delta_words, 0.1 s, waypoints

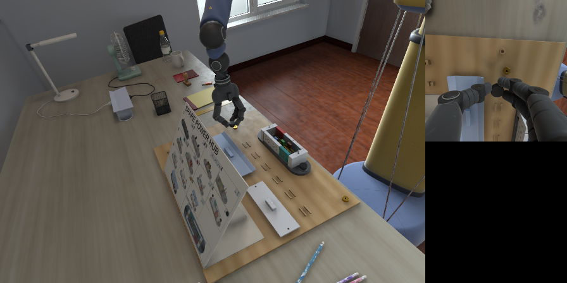R -7 631 855, 7 100 -5, 92 -5 40, 15, tips 0 -19 176, 15 12 176, -15 23 178. Camera 707, -9 65 76, 99 13 0

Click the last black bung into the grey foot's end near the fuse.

R right 35 up 2 near 7 tipnear 1 ccw 3 tipright 1 close 14t500509497i500500499m500488496
